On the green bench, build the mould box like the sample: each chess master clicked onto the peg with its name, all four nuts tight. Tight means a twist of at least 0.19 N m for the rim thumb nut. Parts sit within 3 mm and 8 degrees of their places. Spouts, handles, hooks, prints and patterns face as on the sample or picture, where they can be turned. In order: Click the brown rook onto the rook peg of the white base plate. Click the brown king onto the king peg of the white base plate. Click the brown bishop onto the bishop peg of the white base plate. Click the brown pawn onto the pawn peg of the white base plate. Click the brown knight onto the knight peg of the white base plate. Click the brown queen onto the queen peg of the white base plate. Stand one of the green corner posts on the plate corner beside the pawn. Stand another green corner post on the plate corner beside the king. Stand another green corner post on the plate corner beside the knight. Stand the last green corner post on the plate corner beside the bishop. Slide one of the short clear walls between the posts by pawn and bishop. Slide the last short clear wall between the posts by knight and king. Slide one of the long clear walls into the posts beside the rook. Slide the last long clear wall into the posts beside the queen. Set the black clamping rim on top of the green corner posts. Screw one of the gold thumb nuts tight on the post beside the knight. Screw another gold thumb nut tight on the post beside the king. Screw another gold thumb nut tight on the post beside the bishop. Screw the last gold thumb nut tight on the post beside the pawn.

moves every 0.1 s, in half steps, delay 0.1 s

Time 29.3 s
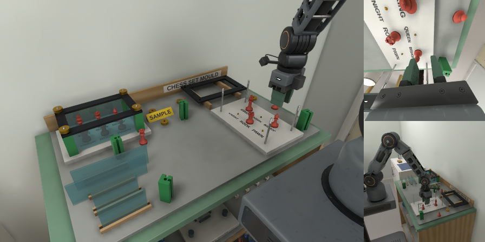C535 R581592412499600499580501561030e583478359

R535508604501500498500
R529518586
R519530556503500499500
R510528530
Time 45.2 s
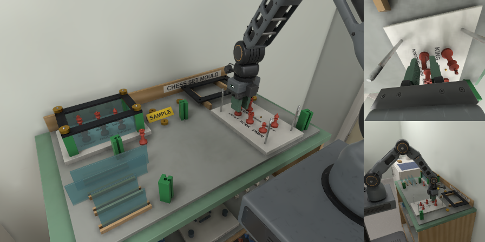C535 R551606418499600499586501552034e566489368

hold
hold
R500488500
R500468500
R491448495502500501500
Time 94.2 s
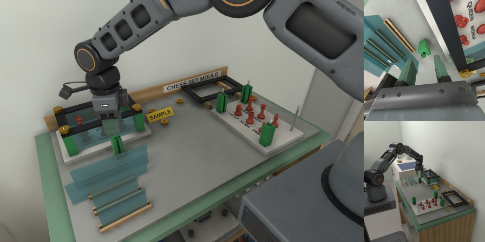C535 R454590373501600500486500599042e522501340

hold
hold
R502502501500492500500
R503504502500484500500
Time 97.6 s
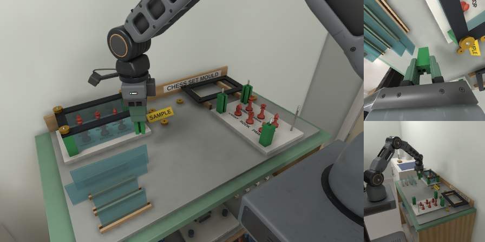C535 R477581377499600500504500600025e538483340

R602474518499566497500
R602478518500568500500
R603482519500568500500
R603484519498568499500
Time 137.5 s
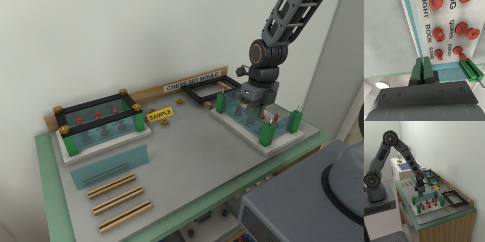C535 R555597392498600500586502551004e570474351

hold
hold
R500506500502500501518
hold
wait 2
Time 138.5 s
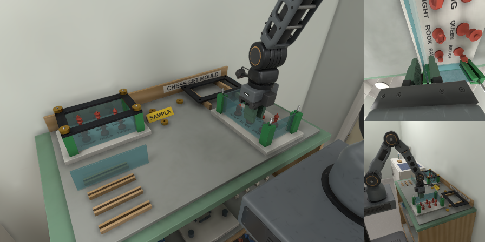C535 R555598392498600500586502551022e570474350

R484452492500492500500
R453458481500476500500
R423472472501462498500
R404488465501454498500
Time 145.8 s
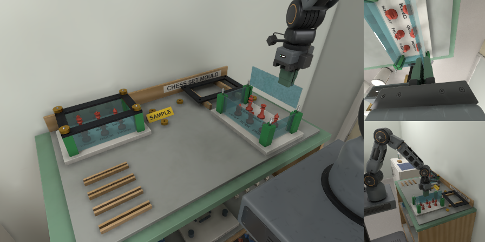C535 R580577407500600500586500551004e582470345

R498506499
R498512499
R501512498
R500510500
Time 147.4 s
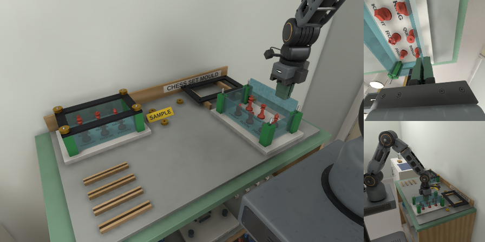C535 R580591407500600500586500551004e582475353

R501540503
R502530501
R500520500
hold
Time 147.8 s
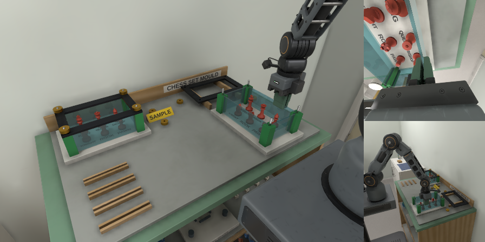C535 R580597407500600500586500551004e582478358

R498506499500502500500
hold
hold
R500506500500500500539
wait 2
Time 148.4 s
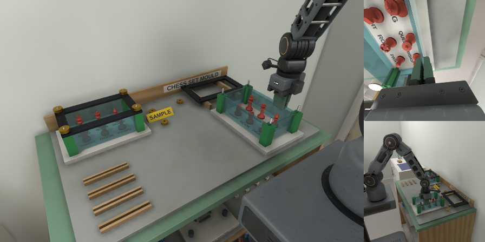C535 R580597407500600500586499551004e581478358

hold
hold
hold
hold
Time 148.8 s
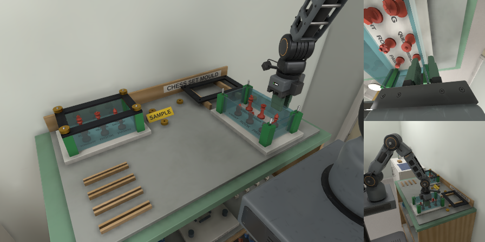C535 R580598407500600500586500551029e581478359

hold
R500496500
R500478500500498500500
R496458502500492500500
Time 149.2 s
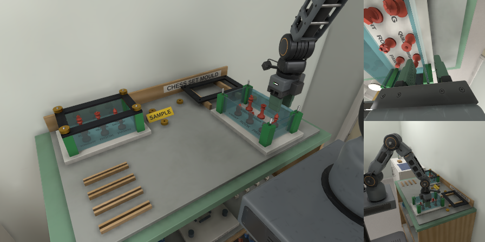C535 R580597407500600500586500551043e582477357

R484444523500474500500
R469442547500454500500
R455462569500438500500
R446484580500428500500
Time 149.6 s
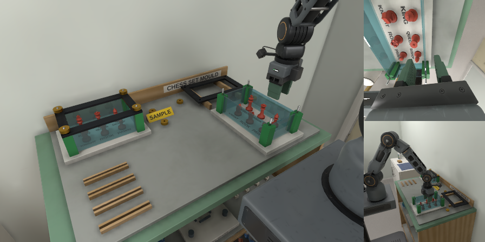C535 R575586414500600500570500571043e579476356

R443496585500426500500
R443498585500426500500
R443500585500426500500
R443500585500426500500
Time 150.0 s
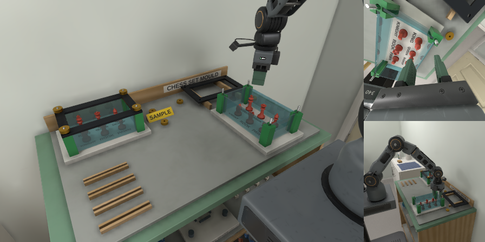C535 R563585433500600500521500598043e573486367

R445504586502426501500
R446512580502428501500
R459538564502442501500
R471562543502458501500
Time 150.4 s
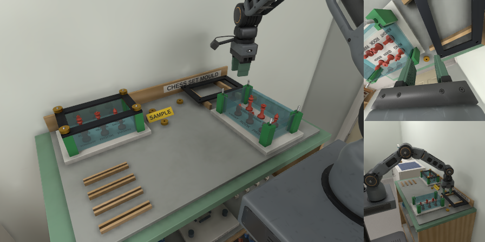C535 R552587451500600499468501595043e568501378

R486564522502476501500
R499550506
R502526501
R503510499
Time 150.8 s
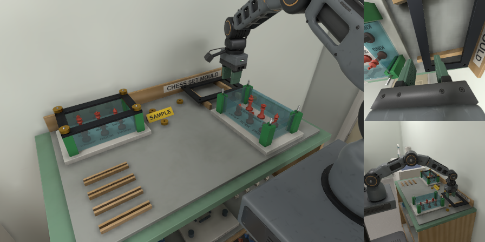C535 R549599455500600500454500589043e566510382

hold
hold
hold
hold
R501522503
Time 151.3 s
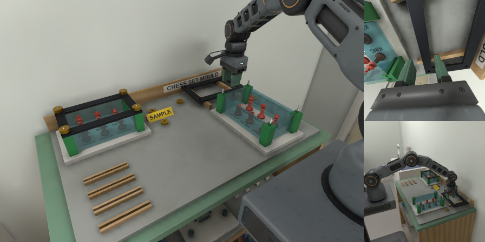C535 R549600455500600500454500589043e567509382

R501542506
R502540504
R502526501
R500520500
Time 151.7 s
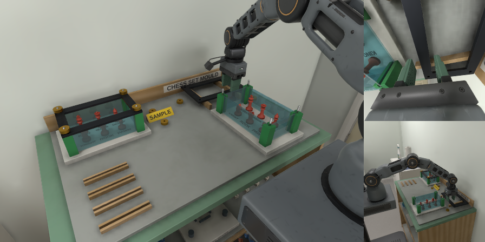C535 R550607456500600500454500589043e566514384

R500520500
R500514500
hold
hold
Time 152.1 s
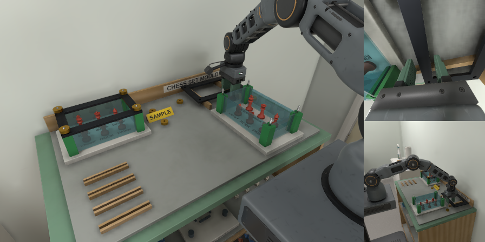C535 R550610456500600500454500589043e566516384

R500498500501500498460
R500498500501500498460
R500500500500500500460
hold
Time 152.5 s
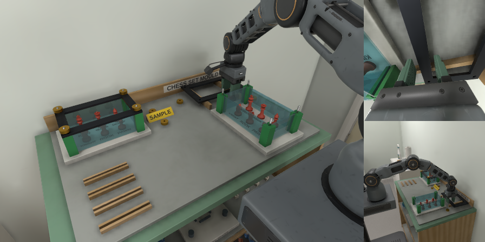C535 R550610456500600500454500589042e566516384

hold
R500500500500500500467
hold
hold
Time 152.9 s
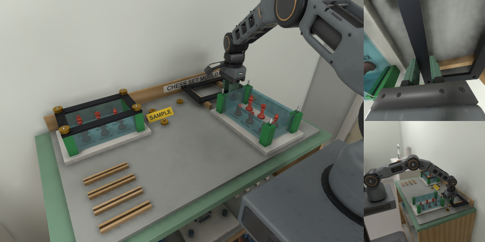C535 R550610456500600500454500589026e566516384

R500496500
R500476500
R500448500
R499418497
R501400491501506503500
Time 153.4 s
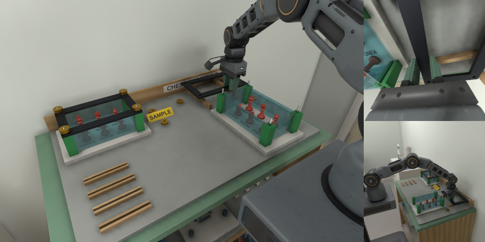C535 R550600455501600500454500589026e566510382

R503408464499526502500
R505430435500546500500
R506462410500562500500
R505488395499572502500
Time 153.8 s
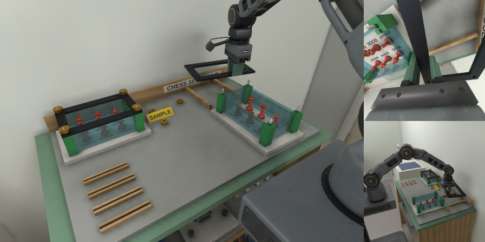C535 R551585443501600500484500599026e568492371

R507500389499574502500
R509500390499576502500
R509500390500576500500
R509500390500574500500
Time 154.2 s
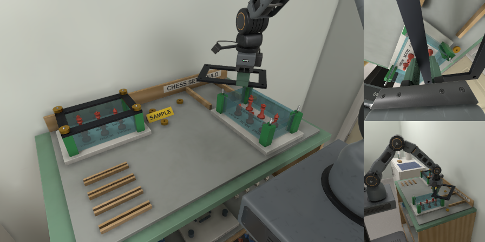C535 R552585419501600500542500591026e570478357

R508500392500572500500
R506500398499570502500
R505500419501558503500
R505500442500540500500
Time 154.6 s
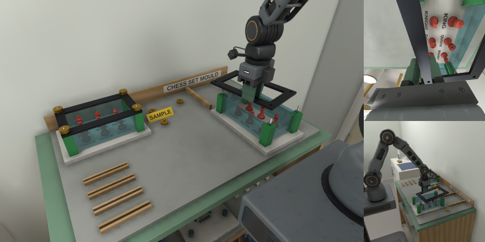C535 R553585397500600500581500558026e572470344

R503498469500520500500
hold
R500498500501500498500
hold
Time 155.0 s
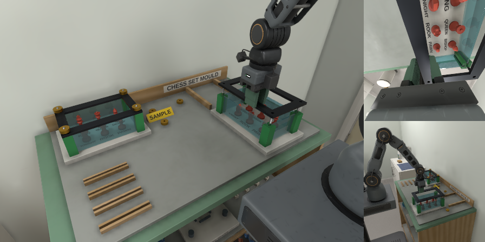C535 R554585393500600500586500551026e572469342

hold
R501506503504500498500
R502512504506500494500
R502510501503500495500
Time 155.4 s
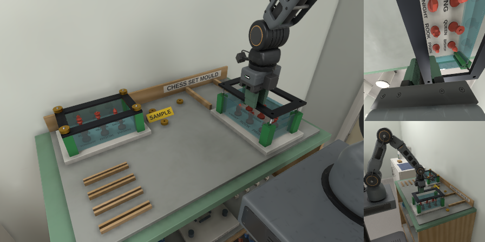C535 R554586393502600501586498551026e572470343

R500506500
R500508500
R500510500
R502512501
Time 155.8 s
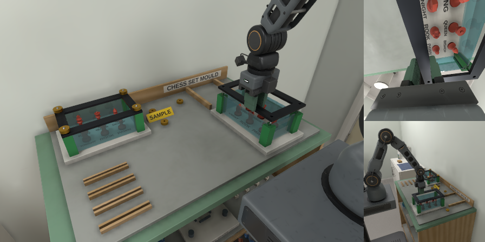C535 R554589393503600501586497551026e571471344

R502514501
hold
R500502500
hold
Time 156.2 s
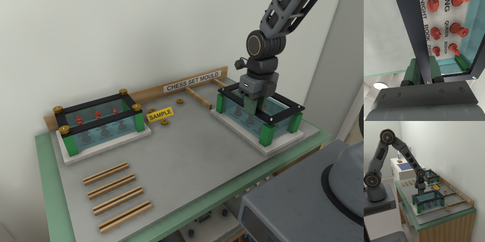C535 R554591393503600501586497551026e570472346

hold
R500504500
R500512500
R500516500
R500516500
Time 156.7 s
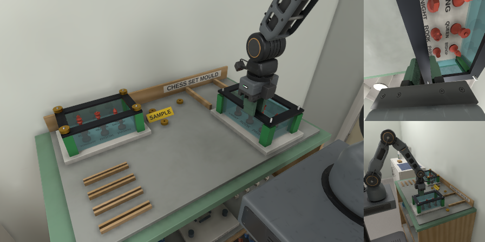C535 R554593393502600503586497551026e570472347

R500514500
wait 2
R499506502
R499502502
R499500502
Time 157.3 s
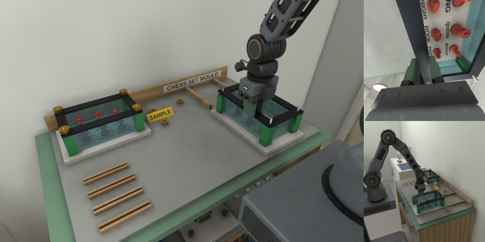C535 R554593393502600503586497551026e570472347

R498500499
hold
R501500498
R503498499
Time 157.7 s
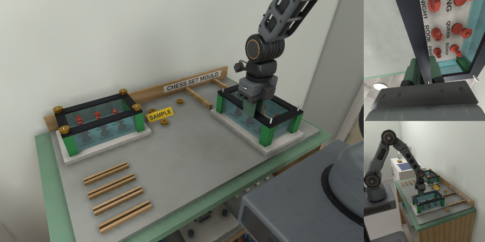C535 R554593393503600501586497551026e569473348

R504498500
R502498504
hold
R498498503
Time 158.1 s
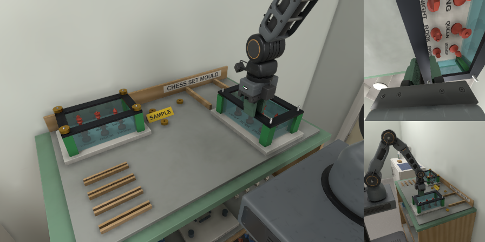C535 R554593393502600501586497551026e570473348

R499500502
R499504502
R500508500
R500508500
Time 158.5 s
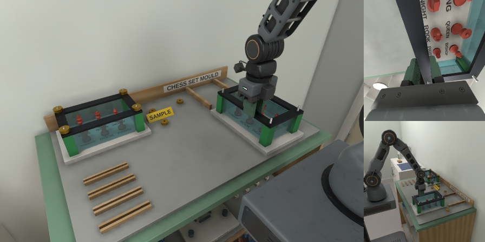C535 R554594393504600500586497551026e569473348

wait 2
R498504499
R497502501
R498500499
R499500497
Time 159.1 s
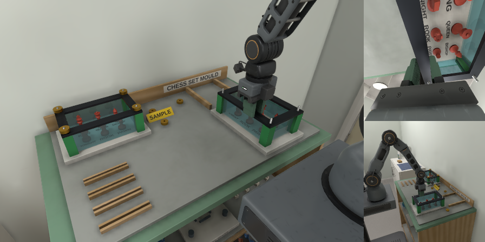C535 R554594393504600500586497551026e569473348

R501500498
R503502499
R503502502
R502502504
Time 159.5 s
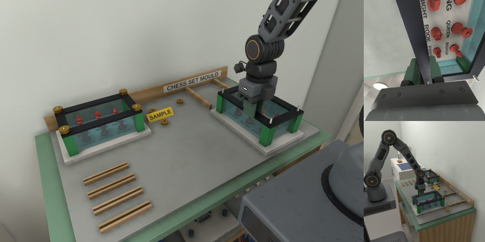C535 R554593393503600500586497551026e569473348

R500500504
R497500505
R496500502
R497502501
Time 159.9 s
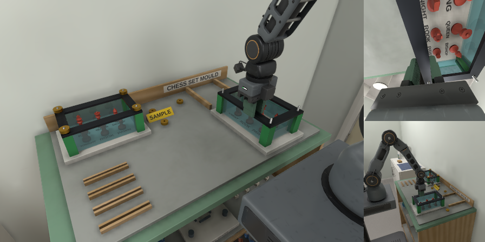C535 R554594393503600500586497551026e569473348

R498504499
R500506500
R500508500
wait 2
R498504499
R499502497
R501500498
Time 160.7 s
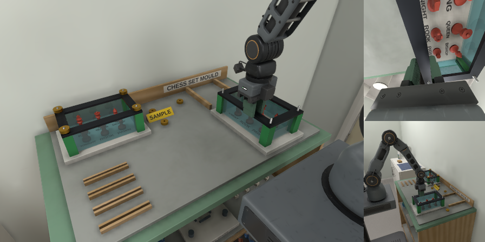C535 R554594393504600500586497551026e569473348

R503500499
R503502502
R502502504
R500500504
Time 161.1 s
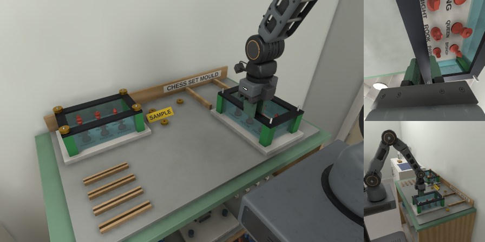C535 R554594393503600500586497551026e569473348

R499500506
R496500502
hold
R497500498
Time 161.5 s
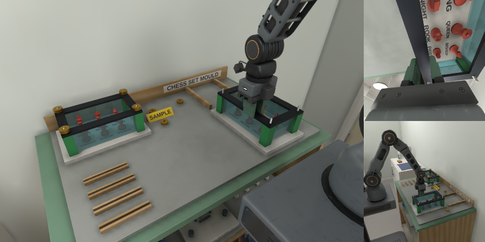C535 R554594393503600500586497551026e569473348

hold
R500504500
R503508502
hold
hold
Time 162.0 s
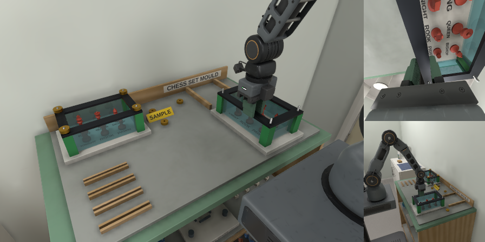C535 R554594393503600501586497551026e569473348

R502508501502500501518
hold
hold
hold
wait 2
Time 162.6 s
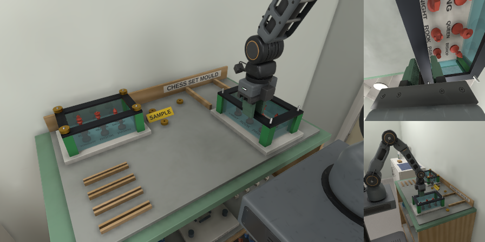C535 R554595393503600501586497551039e569473349

R500500500
hold
R500496500500498500500
R497478501500494500500
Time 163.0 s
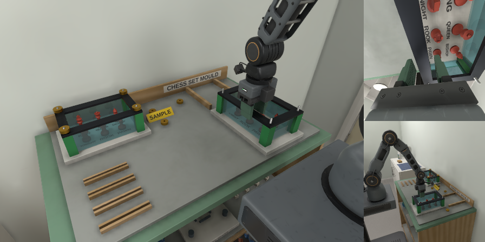C535 R554594393503600501586497551044e569473349

R491460506500488500500
R471452529500470500500
R448456550497450501500
R433470564497438501500
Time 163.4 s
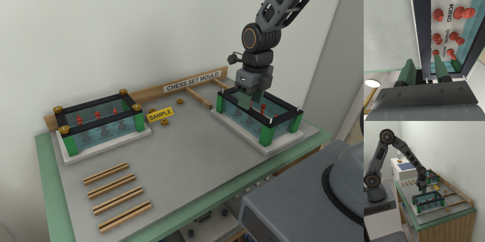C535 R548585399502600501572498569044e569472346

R428484568498432499500
R424494571500432500500
R424498571499432502500
R426502572499432502500
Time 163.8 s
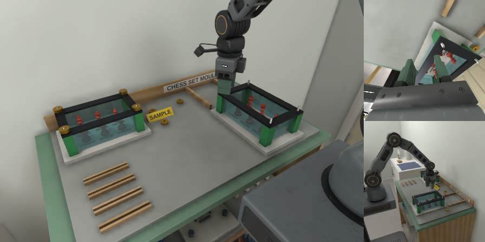C535 R532583415502600501529499596044e561480355

R426506572500432500500
R426510572500432500500
R427514570499432502500
R428522571501432503500
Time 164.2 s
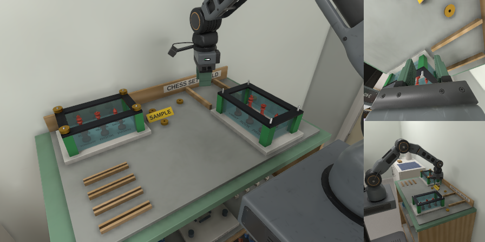C535 R515585431501600500477501597044e552494366

R430532568502434501500
R437548560502440501500
R447558552501448503500
R467558534501462503500
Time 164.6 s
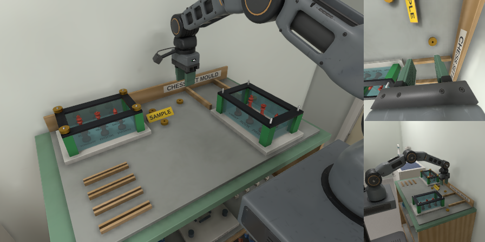C535 R502594444500600500437500577044e544517375

R486548515502478501500
R497526505502490501500
hold
R500502500500500500500
